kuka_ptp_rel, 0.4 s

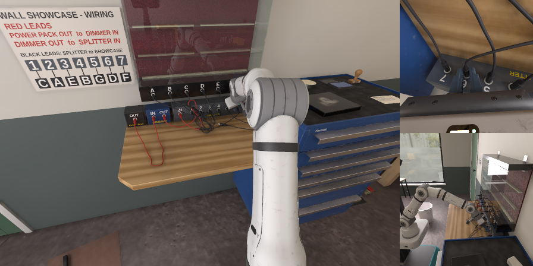R joints 8 32 80 -15 29 -12, 790 -137 50, 61 -22 -76, -12 93 -36, 12. Torso joints 283. Base. Camera 10 140 480, 80 -9 -59, -11 -99 0

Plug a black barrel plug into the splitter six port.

PTP_REL {A1 0.10, A2 -0.58, A3 0.92, A4 -0.23, A5 -0.37, A6 0.19}
GRIP(22.7)
